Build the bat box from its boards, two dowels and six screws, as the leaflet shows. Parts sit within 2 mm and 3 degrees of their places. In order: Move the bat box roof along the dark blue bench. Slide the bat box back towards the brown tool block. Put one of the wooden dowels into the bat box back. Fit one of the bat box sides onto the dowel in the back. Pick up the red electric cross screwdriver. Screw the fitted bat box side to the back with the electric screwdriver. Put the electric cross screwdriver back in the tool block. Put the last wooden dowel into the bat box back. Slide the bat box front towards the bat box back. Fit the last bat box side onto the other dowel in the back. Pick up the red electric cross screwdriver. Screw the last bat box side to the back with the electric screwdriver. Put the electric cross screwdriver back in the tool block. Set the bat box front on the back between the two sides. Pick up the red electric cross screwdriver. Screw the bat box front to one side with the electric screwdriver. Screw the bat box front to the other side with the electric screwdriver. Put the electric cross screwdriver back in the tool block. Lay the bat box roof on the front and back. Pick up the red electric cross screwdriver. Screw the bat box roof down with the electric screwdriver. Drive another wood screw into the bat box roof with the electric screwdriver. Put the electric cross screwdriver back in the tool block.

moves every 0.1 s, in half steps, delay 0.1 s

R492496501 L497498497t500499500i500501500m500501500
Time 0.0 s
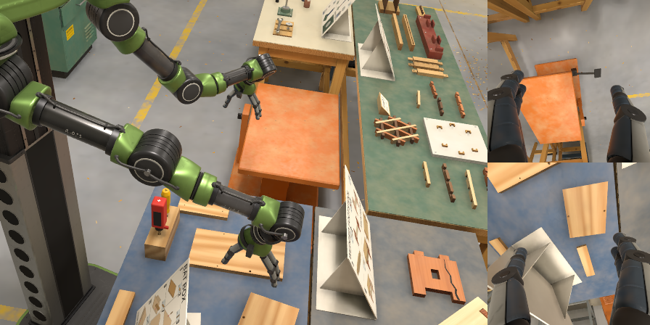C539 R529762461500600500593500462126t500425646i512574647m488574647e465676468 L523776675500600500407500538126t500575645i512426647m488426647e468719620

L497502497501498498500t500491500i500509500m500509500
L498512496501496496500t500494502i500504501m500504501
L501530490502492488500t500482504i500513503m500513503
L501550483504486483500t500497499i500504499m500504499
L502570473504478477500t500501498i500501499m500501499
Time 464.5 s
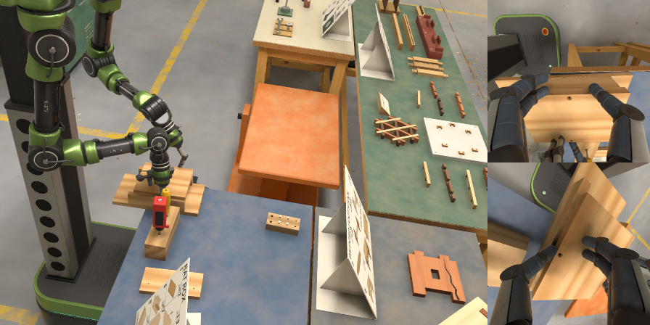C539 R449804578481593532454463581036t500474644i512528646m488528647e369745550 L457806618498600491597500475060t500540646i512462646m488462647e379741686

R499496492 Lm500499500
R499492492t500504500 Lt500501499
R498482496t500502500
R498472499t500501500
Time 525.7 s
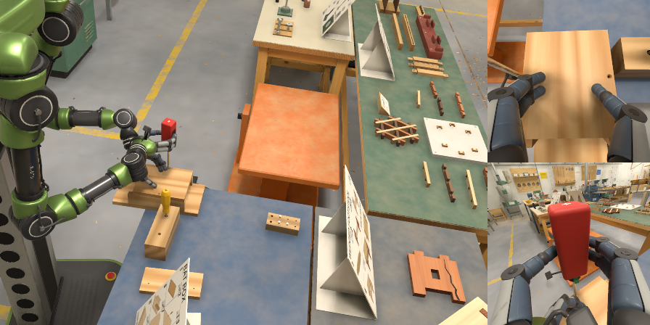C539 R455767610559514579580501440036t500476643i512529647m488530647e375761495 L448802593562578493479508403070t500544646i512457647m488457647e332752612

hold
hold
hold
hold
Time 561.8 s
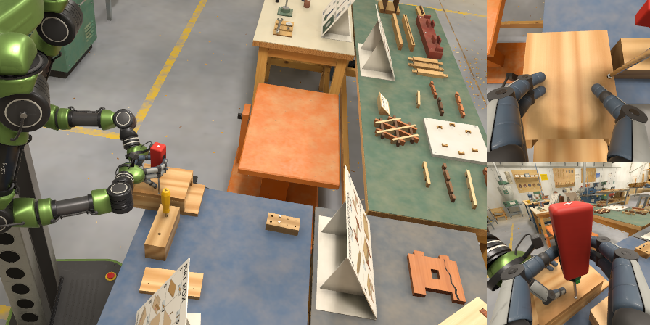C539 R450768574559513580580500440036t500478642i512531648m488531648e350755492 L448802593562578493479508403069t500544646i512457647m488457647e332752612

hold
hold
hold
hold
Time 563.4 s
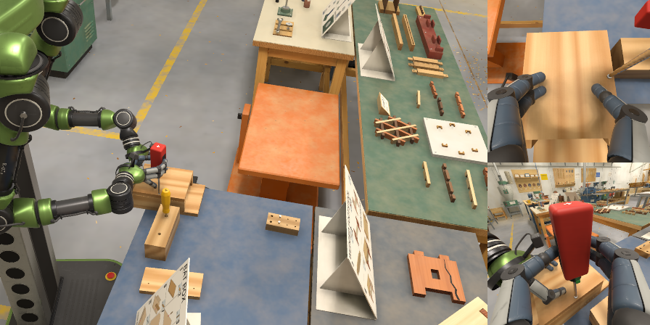C539 R450768574559513580580500440036t500478642i512531648m488531648e351755492 L448802593562578493479508402069t500544645i512457647m488458646e332752612

hold
hold
Lm500503501
hold
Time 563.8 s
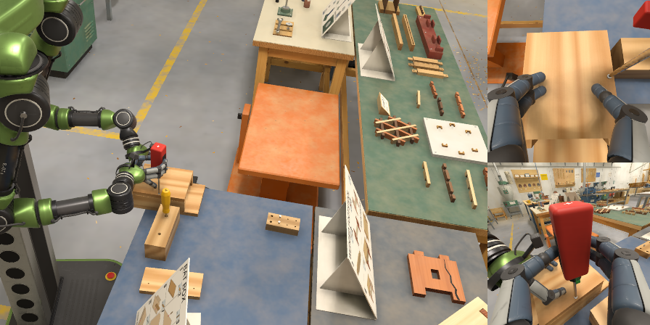C539 R450768575559513580580500440036t500478642i512531648m488531648e351755492 L448802593562578493479508402069t500544645i512457647m488458647e332752612

hold
hold
hold
R503516500 Lm500502501
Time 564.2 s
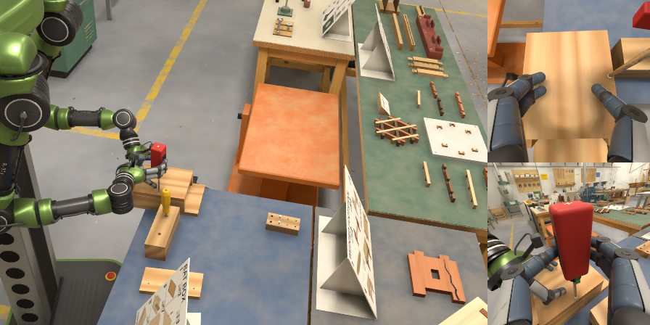C539 R450768574559513580580500440036t500478642i512531648m488531648e351755492 L448802593562578493479508402069t500544645i512457647m488458647e332752612

hold
hold
Lm500502500
hold
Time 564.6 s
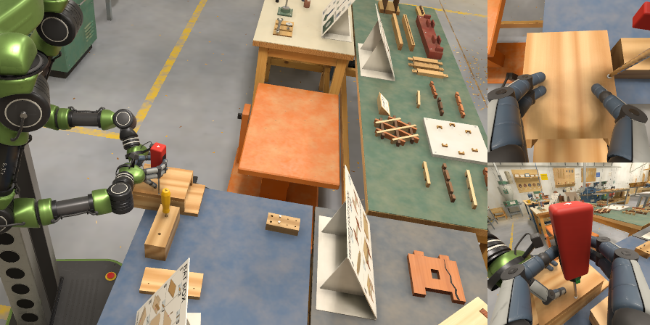C539 R450768574559513580580500440036t500478642i512531648m488531648e351755492 L448802593562578493479508402069t500544645i512457647m488458647e332752612

Lt500499501m500501500
hold
hold
hold
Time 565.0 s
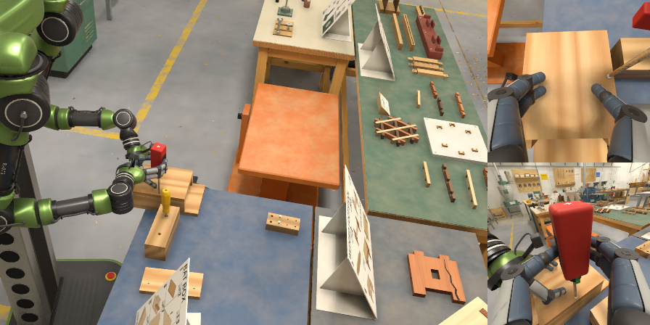C539 R450768574559513580580500440036t500478642i512531648m488531648e351755492 L448802593562578493479507403069t500544646i512457647m488458646e332752612

Lt500499500
Lm500501501
R503518500
Lm500500501
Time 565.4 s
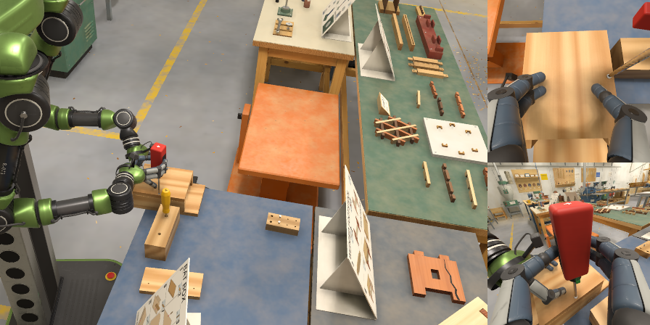C539 R450768574559513580580500440036t500478642i512531648m488531648e351755492 L448802593562578493479508403069t500544645i512457647m488458646e332752612

R503520500
hold
hold
Lt500500501
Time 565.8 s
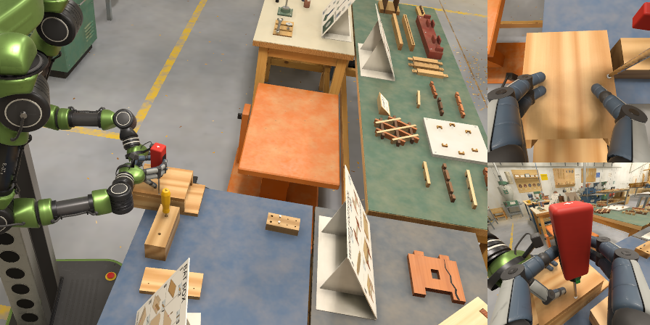C539 R450768574559512580580500440036t500478642i512531648m488531648e351755492 L448802593562578493479508402069t500544645i512457647m488458646e332752612

Lm500500501
hold
hold
Lm500499501
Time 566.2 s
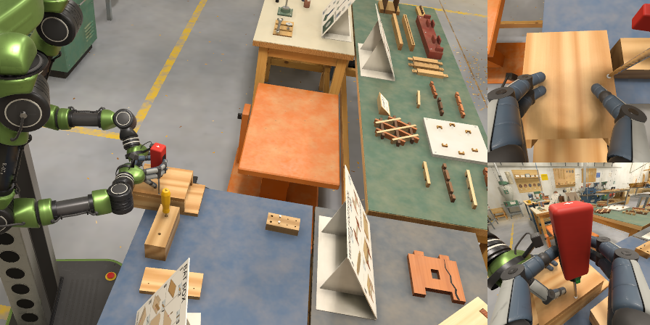C539 R450768574559512580580500441036t500478642i512531648m488531648e351755492 L448802593562578493479508403069t500544646i512457647m488458647e332752612

hold
hold
Lt500501500
hold
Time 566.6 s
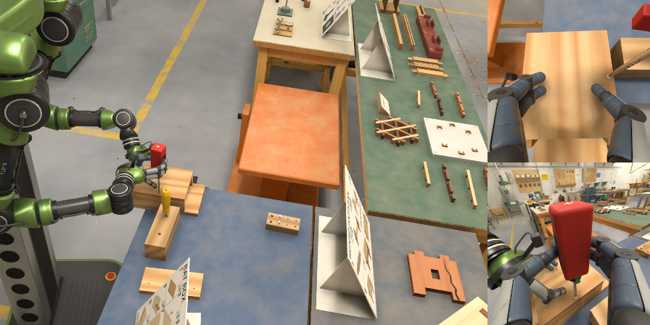C539 R450768574559512580581500441036t500478642i512531648m488531648e351755492 L448802593562578493479508403069t500544646i512457647m488458647e332752612

hold
R503518500 Lt500505500i500496500m500494500
R503514500 Lt500506500m500493500
R503510500 Lt500507500m500492500
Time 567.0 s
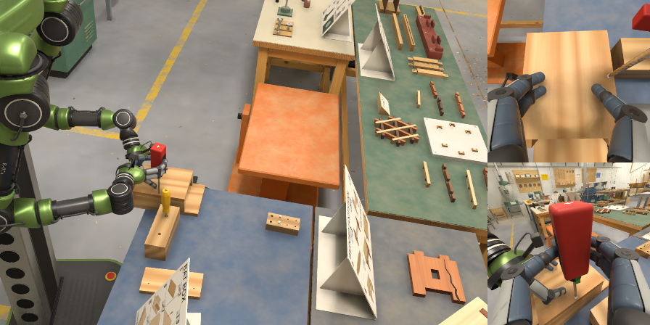C539 R450768574559513580580500441036t500478642i512531648m488531648e351755492 L448802593562578493479508402071t500544645i512455647m488458647e332752612

R503502500 Lt500507500m500491500
R503494500 Lt500508500m500492500
R503484500 Lt500508500m500492501
R503468500 L500514500t500508500
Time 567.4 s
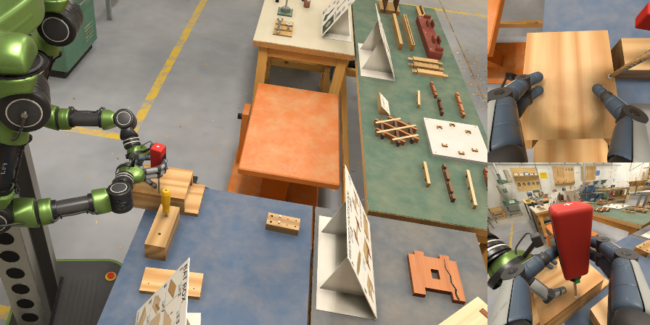C539 R450768574560514579580500440036t500477643i512530647m488531648e350755492 L448802593562578492479507402075t500545645i512454647m488453646e332752612

R503458500 L500508500t500509500
R503460500t500531485i500471489m500470489 L500500500m500495500
R502468501 L498488499t500509500m500497500
R500480500 L498476499m500501500
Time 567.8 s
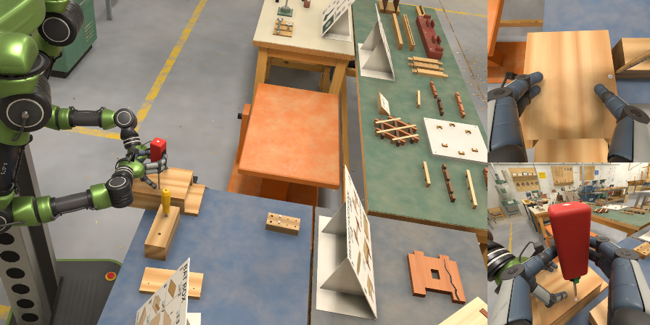C539 R451762574560514579579500439036t500477643i512529647m488530647e350755492 L448802594561579493479507402084t500552645i512454647m488448647e332752612

L498464499t500501500m500504500
R498496499 L498466499t500495500m500505500
L500474500t500494500
L500484500
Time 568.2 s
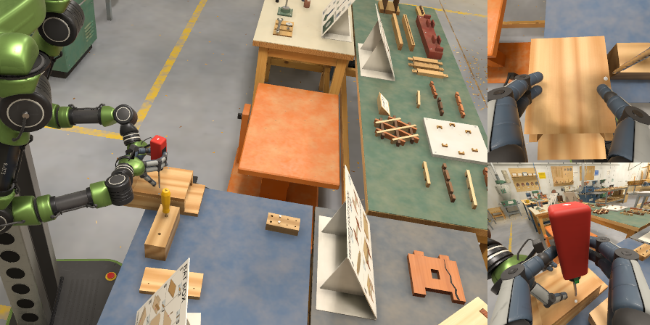C539 R451760574560514579579500439036t500477643i512529647m488530647e350755492 L448797593561579493479508403080t500550645i512454647m488452647e332752612

hold
hold
hold
hold
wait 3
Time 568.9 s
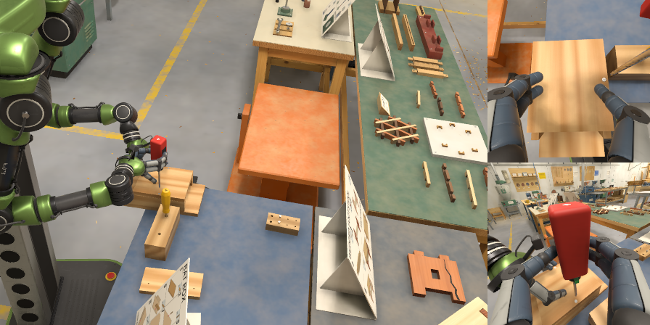C539 R451760574560514579579500439036t500477643i512529647m488530647e350755492 L448796593561579493479508403078t500549645i512454647m488453647e332752612

hold
R496498499
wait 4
R507498495500504500500
R516496487500508500500
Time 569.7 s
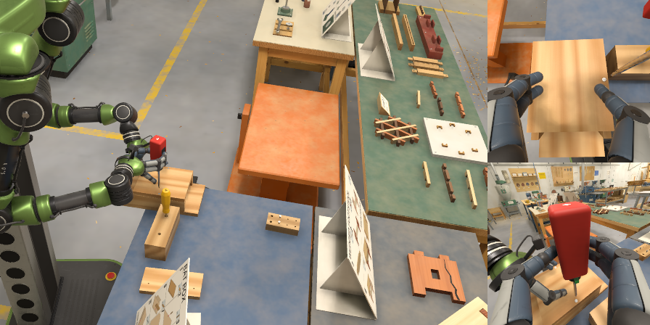C539 R450760574560514579579500439036t500477643i512529647m488530647e349755492 L448796593561579493479508403078t500549645i512454647m488453647e332752612

R533492476501518498500
R549488463501526496500
R565486451502534494500
R573484441502540491500
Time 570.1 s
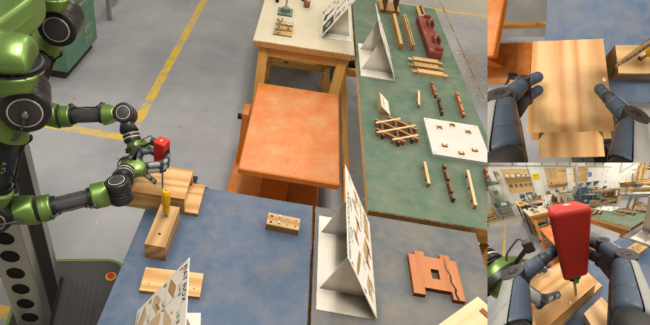C539 R456759570568513572573500432036t500477643i512529647m488530647e349755493 L448796593561579493479508403078t500549645i512454647m488453647e332752612

R571488432502546488500
R559492424500548487500
R537500416499548492500
R514504407500548494500
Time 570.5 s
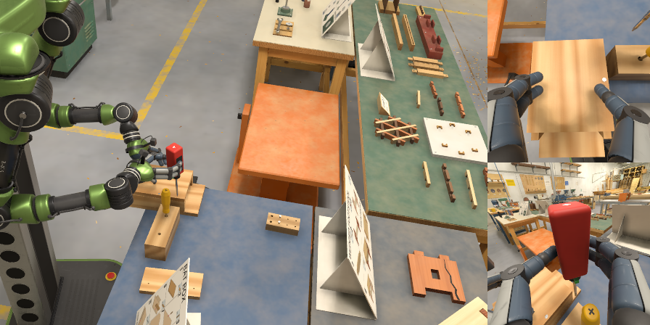C539 R468757559584508554554497416036t500477643i512529647m488530647e346754495 L449796593561579493479508403078t500549645i512454647m488453647e332752612

R486512402500548500500
R462520400500548506500t500532484i500472491m500470490
R444528405502544510500
R436534414502538513500
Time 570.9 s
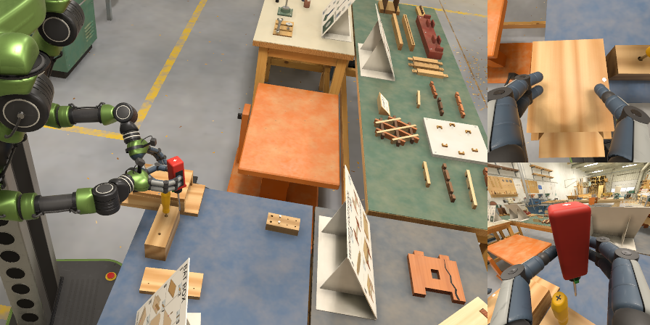C539 R467759543595509531531497405035t500477643i512529647m488530647e332746495 L448796593561579493479508403078t500549645i512454647m488453647e332752612

R441536434504530511500
R452534454502522510500
R472528474
R486520488
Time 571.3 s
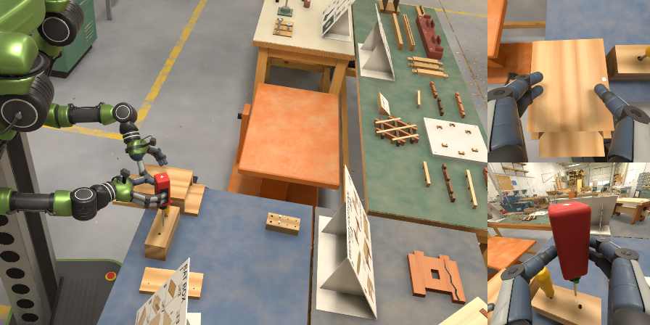C539 R458765532598514515515500401036t500477643i512529647m488530647e322738496 L448796593561579493479508403078t500549645i512454647m488453647e332752612

hold
hold
hold
R500500500
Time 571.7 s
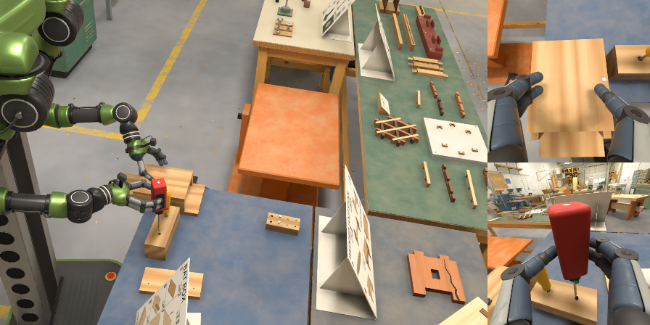C539 R457767531598515513514500401036t500477643i512529647m488530647e322738496 L448796593561579493479508403078t500549645i512454647m488453647e332752612

hold
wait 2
R500502500
R498506499
R498512499501500498500
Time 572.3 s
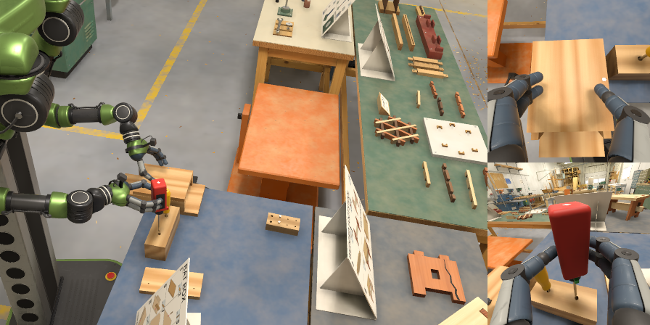C539 R457768531598515514514500401036t500477643i512529647m488530647e322738496 L448796593561579493479508403078t500549645i512454647m488453647e332752612

R498520499
R498526499
R498530499
R498538499
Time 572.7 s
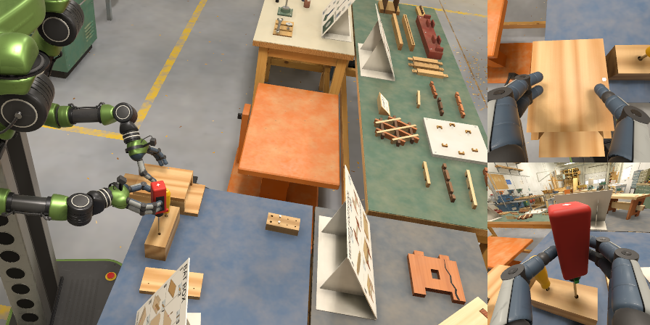C539 R457771531598514514514501401036t500477643i512529647m488530647e322739497 L448796593561579493479508403078t500549645i512454647m488453647e332752612

R500544500
R500554500t500533483m500471490
R500556500
R500552500
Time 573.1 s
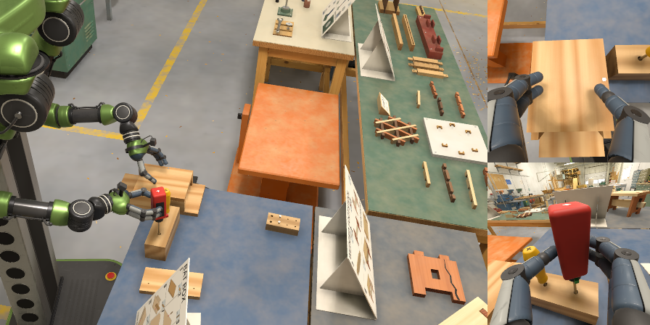C539 R457778531598514514514501401035t500477643i512529647m488530647e325741497 L448796593561579493479508403078t500549645i512454647m488453647e332752612

R500544500
R500530500
R499518502
hold
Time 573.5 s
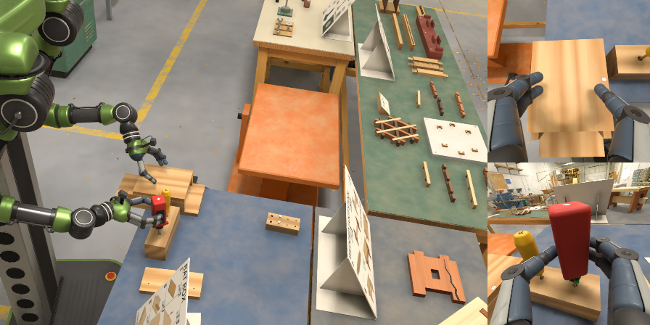C539 R457785531598514514514501401035t500477643i512529647m488530647e326742497 L448796593561579493479508403078t500549645i512454647m488453647e332752612

hold
R500500500
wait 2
R500500500t500526488i500478494m500477494
Rt500509497i500492499m500492499
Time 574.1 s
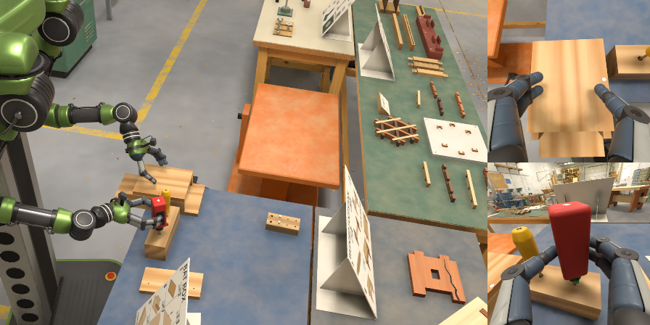C539 R457786531598514514514501401036t500477643i512529647m488530647e327742497 L448796593561579493479508403078t500549645i512454647m488453647e332752612

Rt500499500i500501500m500501500
Rt500498500i500502500m500502500
Rt500497500i500503499m500503499
Rt500497500i500503499m500503499
Rt500489501i500507499m500507499
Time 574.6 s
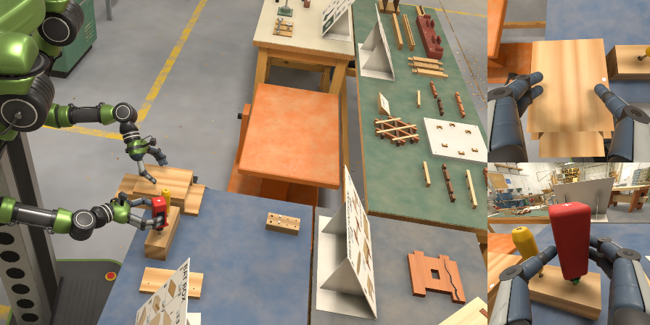C539 R457786531598514514514501401042t500473643i512533647m488534647e327742497 L448796593561579493479508403078t500549645i512454647m488453647e332752612

Rt500489502i500505500m500505500
Rm500502500
Rt500496501
hold
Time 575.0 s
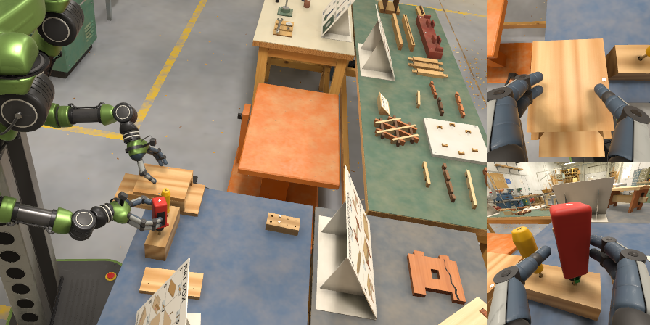C539 R457786531598514514514501401059t500462645i512538647m488538647e327742497 L448796593561579493479508403078t500549645i512454647m488453647e332752612

hold
Rt500499500
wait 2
R497500500
R490498499
R476496498
R460494495
